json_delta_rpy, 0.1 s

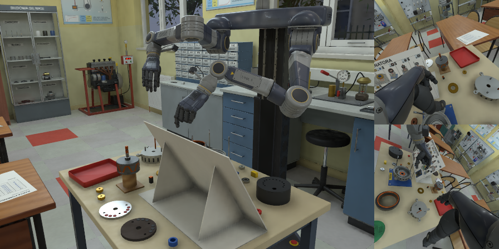R 382 -350 1133, 0 0 -100, 82 57 0, 96, tips 15 -12 123, 21 106 124, 4 106 125, -13 107 122, -28 104 102. L 512 -75 1036, -7 -32 -95, -99 12 3, 31, tips 14 -15 125, 15 -79 126, 7 -44 74, -10 -40 66, -21 -39 59. Base. Camera 1386 669 1360, -74 -62 -28, -63 77 -3

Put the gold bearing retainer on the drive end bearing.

{"left": {"position": {"x": 13.1, "y": -17.3, "z": 0.7}, "rotation": {"roll": 0.2, "pitch": -0.6, "yaw": 4.2}, "grip": 0.33}}
